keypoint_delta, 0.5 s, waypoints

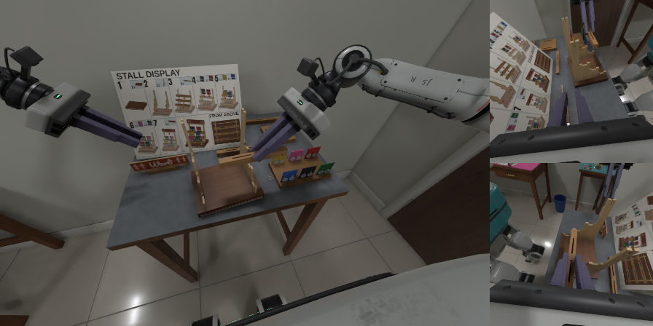R 32 286 311, -68 71 -19, -27 0 96, 17. L -294 270 349, 69 71 16, 23 0 -97, 19. Base. Head -14 46. Camera 1242, 0 72 69, 100 0 0

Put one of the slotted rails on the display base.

R431565468499500507506500472 L499500500502500500502499500 B500500500 E499500
